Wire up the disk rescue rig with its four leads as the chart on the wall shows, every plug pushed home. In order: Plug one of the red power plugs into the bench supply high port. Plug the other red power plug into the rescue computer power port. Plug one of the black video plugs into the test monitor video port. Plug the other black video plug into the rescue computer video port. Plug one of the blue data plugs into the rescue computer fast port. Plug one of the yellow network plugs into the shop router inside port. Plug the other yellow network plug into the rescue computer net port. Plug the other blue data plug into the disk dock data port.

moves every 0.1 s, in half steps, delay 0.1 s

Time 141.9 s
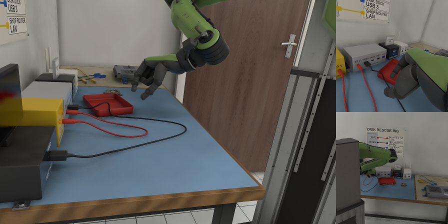C519 R484541414452586483432475569015t515526625i515568626m506543574r490540566e508476468

hold
hold
B500500503
B500500511
B500500523
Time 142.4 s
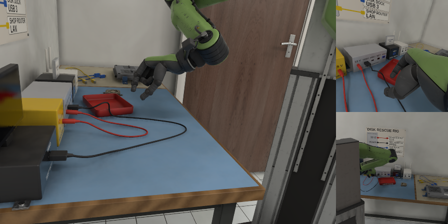C519 R484541414452586483432475569015t515526625i515568626m506543574r490540566e508476468

R499500497 B500500535
B500500546
B500500556
R501500498 B500500564
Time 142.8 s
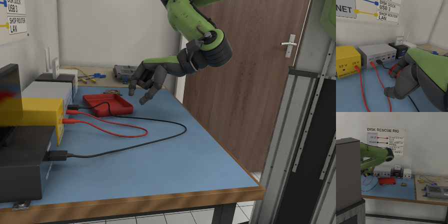C519 R484541401454586479425475562015t515526625i515568626m506543574r490540566e503476457

B500500571
R501498499 B500500576
B500500578
B500500579
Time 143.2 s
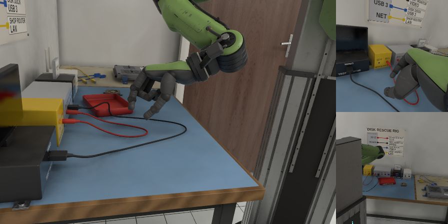C519 R489541373459586470414475545015t515526625i515568626m506543574r490540566e497477433

R500500500 B500500579
B500500577
B500500572
B500500565
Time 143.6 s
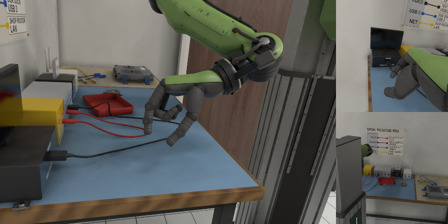C519 R502541345467586461406475525015t515526625i515568626m506543574r490540566e496477404

B500500556
B500500547
R501500502 B500500537
B500500525
